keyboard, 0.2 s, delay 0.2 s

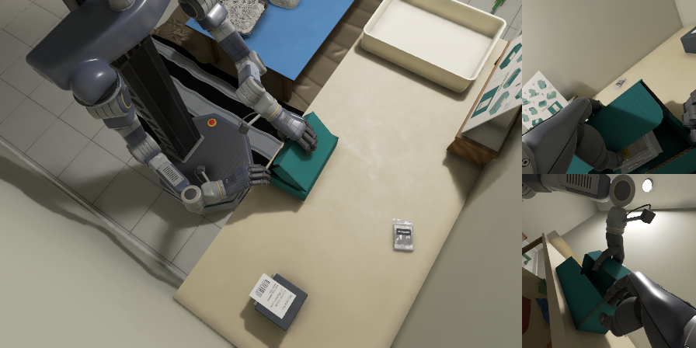R -71 1124 426, 78 61 13, 53 -76 38, 20, tips 15 29 124, 21 64 125, 4 64 125, -13 65 121, -28 67 110. L 43 1070 508, 26 95 -15, -81 30 51, 69, tips 16 -9 124, 21 -93 125, 4 -93 125, -12 -91 121, -27 -86 109. Base. Camera 1194, -7 93 36, 100 7 0

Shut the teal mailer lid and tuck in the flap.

R> x15 L> w1 x56 thumb -1 6 3 index 0 -2 1 little 0 1 0
